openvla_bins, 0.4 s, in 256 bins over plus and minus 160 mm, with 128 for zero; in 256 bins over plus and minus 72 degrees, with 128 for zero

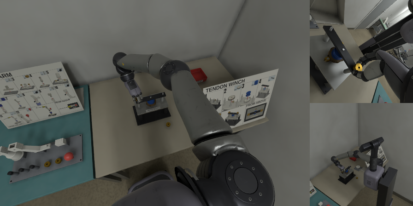R -87 -23 691, -1 54 84, 51 73 -46, 18, tips 14 24 104, 20 54 105, 5 55 104, -8 34 50. Base. Head -24 57. Camera 742, 0 -54 -84

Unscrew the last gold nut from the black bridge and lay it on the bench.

128 128 128 129 86 61 9 127 127 128 128 127 128 128 128 128 128 129 126 128 128 128 128 128
